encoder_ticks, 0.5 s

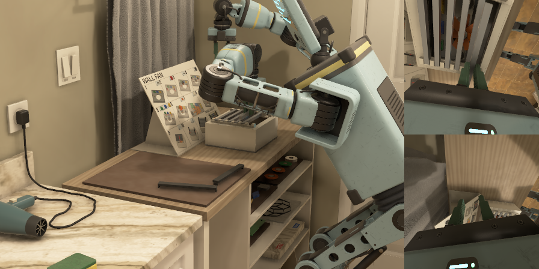R joints 156 29 -102 59 -68 107 -77, 611 -265 265, 1 0 -100, -96 -29 -1, 32. L joints 137 20 -81 113 108 -97 2, 389 31 136, -1 -1 -100, -100 7 1, 11. Torso joints 303. Base. Camera -333 2147 706, 38 -88 -28, -92 -39 0
3819,2375,882,2715,1273,3263,1171,32,3609,2273,1131,3339,3276,943,2067,11,303,0,0,2048

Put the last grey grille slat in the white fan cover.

3818,2377,882,2717,1273,3261,1172,32,3599,2205,1117,3335,3258,973,2125,0,304,0,0,2048
